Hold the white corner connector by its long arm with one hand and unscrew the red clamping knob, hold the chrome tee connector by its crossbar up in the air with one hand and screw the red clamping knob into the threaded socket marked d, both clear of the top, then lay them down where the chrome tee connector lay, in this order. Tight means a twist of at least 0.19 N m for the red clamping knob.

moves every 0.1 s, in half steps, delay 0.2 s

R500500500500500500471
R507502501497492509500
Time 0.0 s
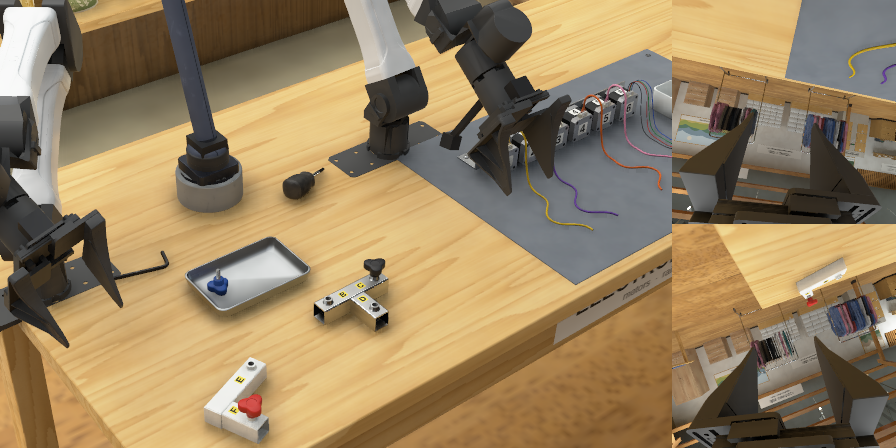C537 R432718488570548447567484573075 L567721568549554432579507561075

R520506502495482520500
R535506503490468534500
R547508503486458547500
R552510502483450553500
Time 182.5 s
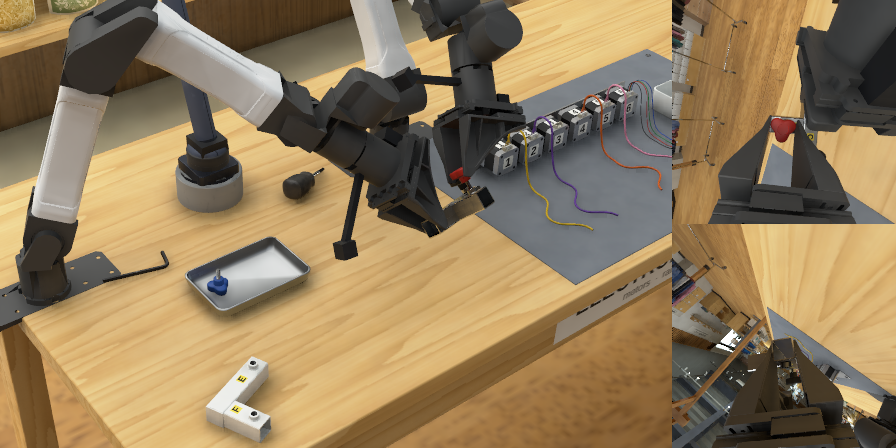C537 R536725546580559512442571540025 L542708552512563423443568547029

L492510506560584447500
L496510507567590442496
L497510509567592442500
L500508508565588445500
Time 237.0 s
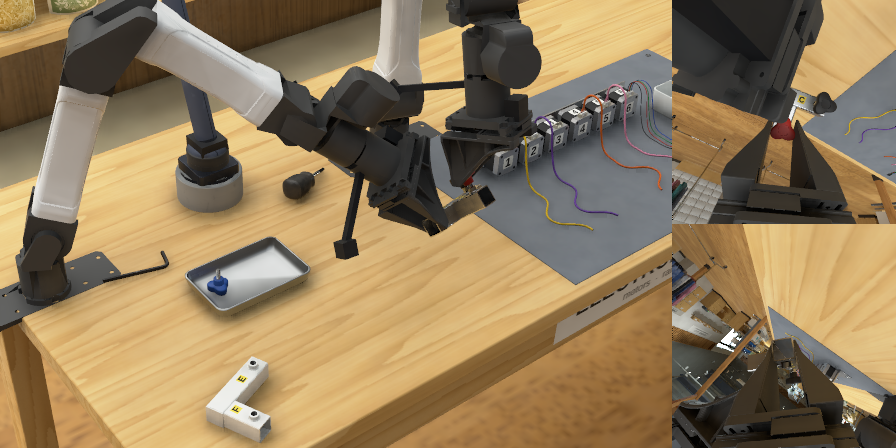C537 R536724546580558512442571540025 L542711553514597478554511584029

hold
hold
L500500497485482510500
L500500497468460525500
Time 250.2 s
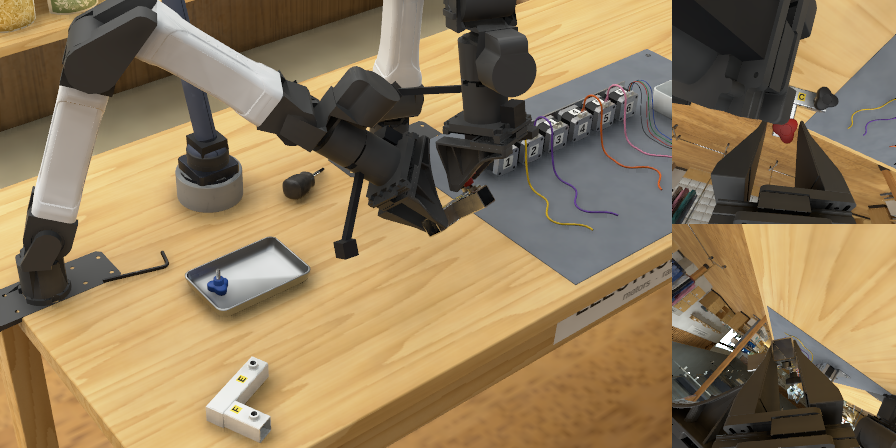C537 R536724546580559512442571540025 L542711552512596474547518586040

L501492496435414555500
L501494499442422550500
L501498499456440541500
L500500500473462526485
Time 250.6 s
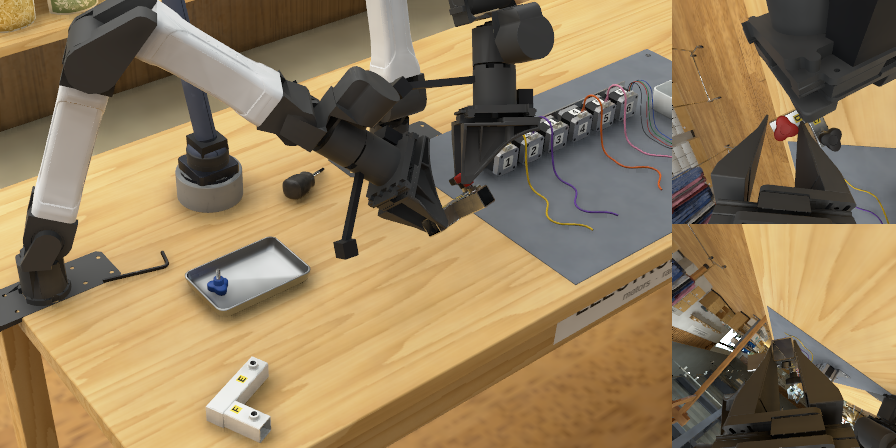C537 R536724546580559512442571540025 L543709551505578437477562575040

L500502500499500501500
L500502503523534478500
L496506502545564460500
L496506504560582447496
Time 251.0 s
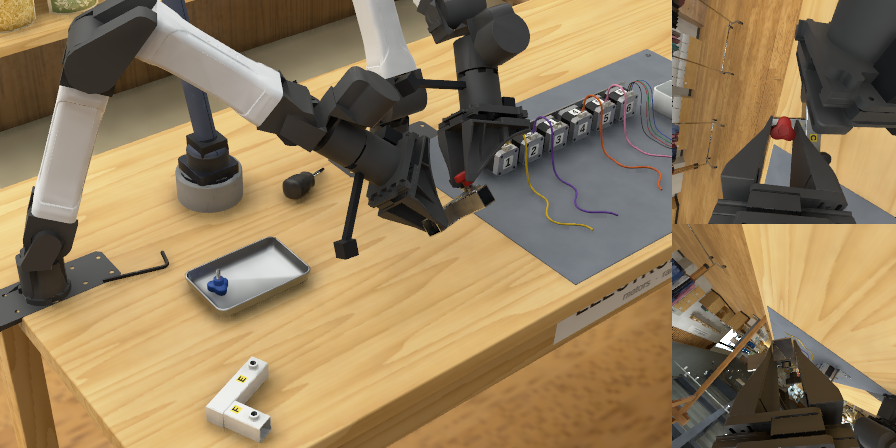C537 R536724546580559512442571540025 L543709551510566426448567553029

L499506504566590441500
L500506506566592441500
L502506504563588444500
L504506501556582448500
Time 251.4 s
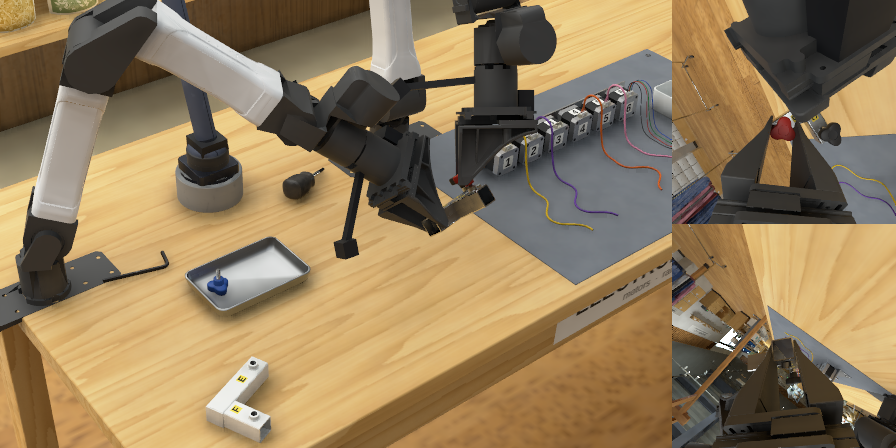C537 R536724546580558512442571540025 L542711552503588452506548588029

L504504498542562460500
L506502497530544473511
hold
hold
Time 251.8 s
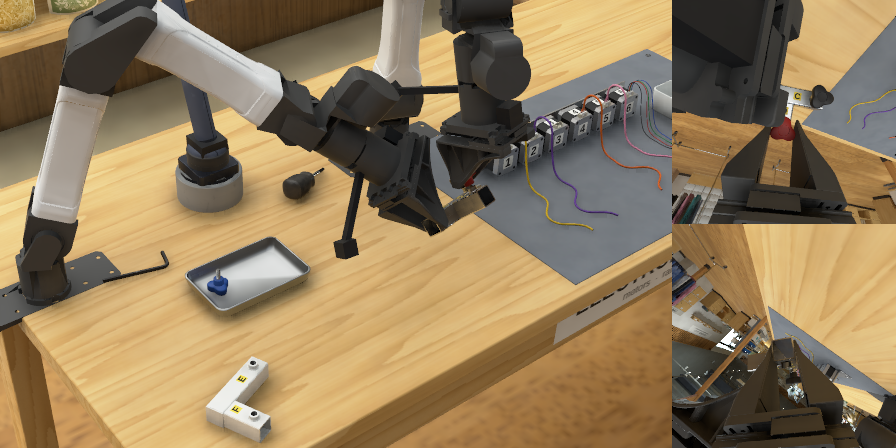C537 R536724546580558512442571540025 L542712553519597483562502579029

L500500497
hold
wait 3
L500498497485482510500
L500496494468458525500
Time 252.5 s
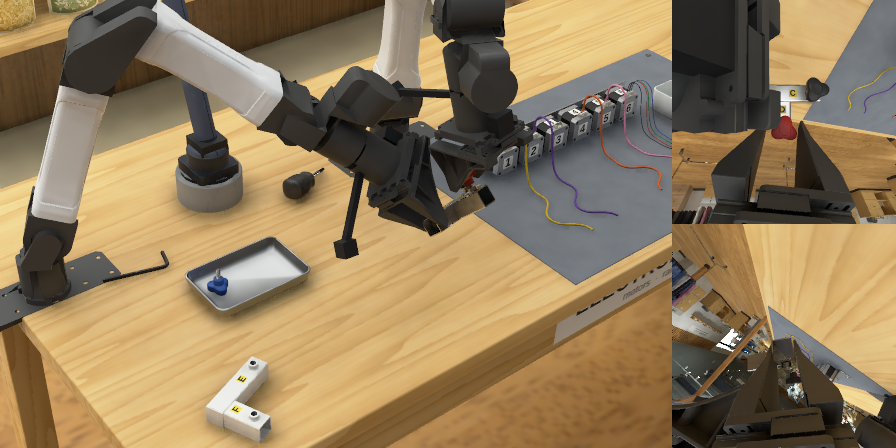C537 R536724546580558512442571540025 L543712553522597487569494572040

L498494496452434540500
L497492494441418552500
L497492494434412556500
L498492496434412556500
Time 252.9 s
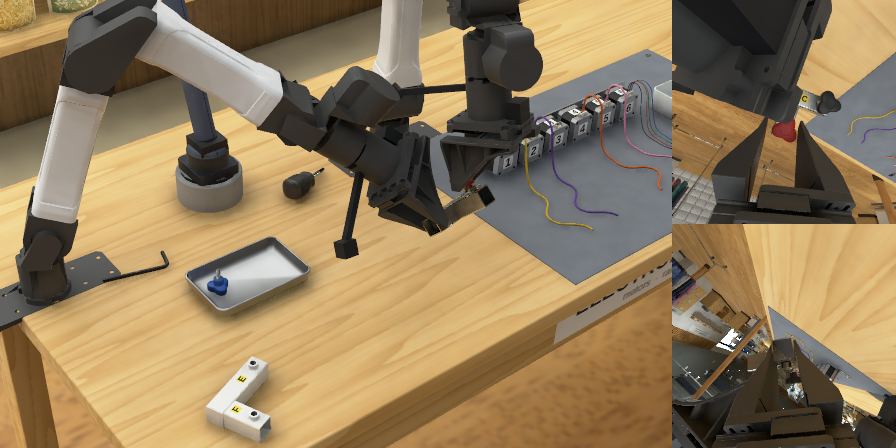C537 R536724546580558512442571540025 L542711552510595469539525589040

L500494497437414556500
L501494499441422552500
L501496501455440540500
L501498501473462526485
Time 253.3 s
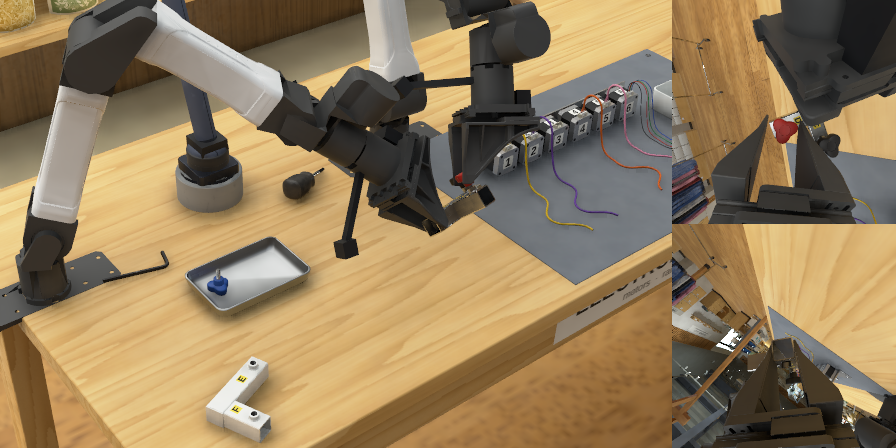C537 R536724546580558512442571540025 L542709551506575434469564570040

L500502500499498501500
L500504503523532478500
L497506503545564460500
L497506503559582448500
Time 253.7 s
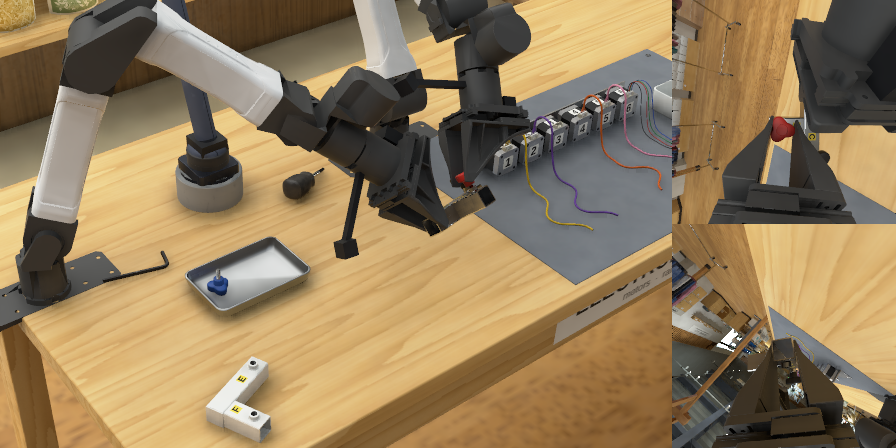C537 R536724546580558512443571540025 L543709551509568427452567556027

L502506504566590441500
L502506504566592441500
L504504504563590444500
L506502503559582448500
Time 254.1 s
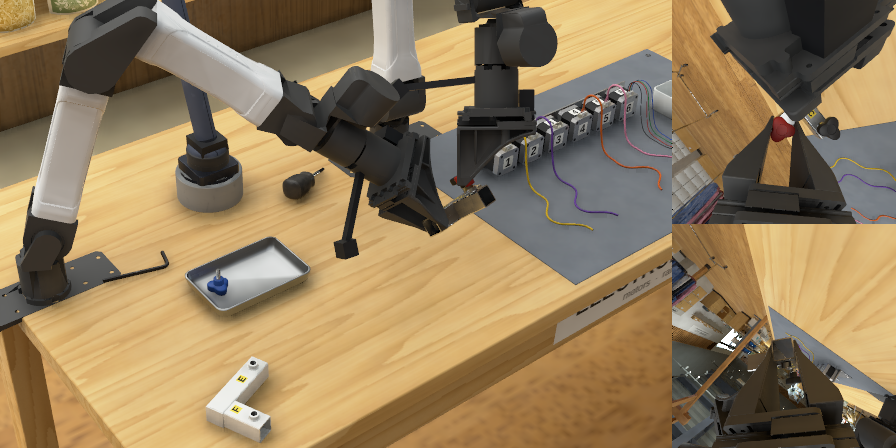C537 R536724546580558512442571540025 L542711552504590456514543589027

L506502500544564459500
L503502497526540475513
L498500493499504499500
L497498492474468522500
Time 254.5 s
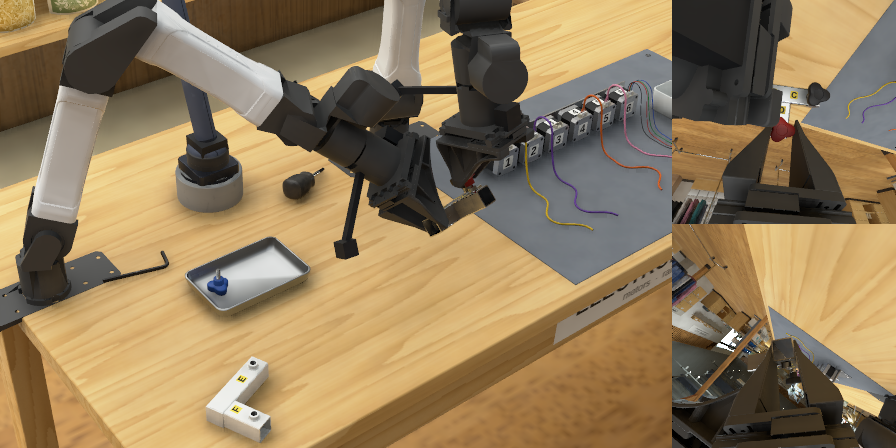C537 R536724546580558512443571540025 L543711554520597485564498576027

L496498493452438540500
L497494494441418552500
L498490496434410556500
L500490494433410558500
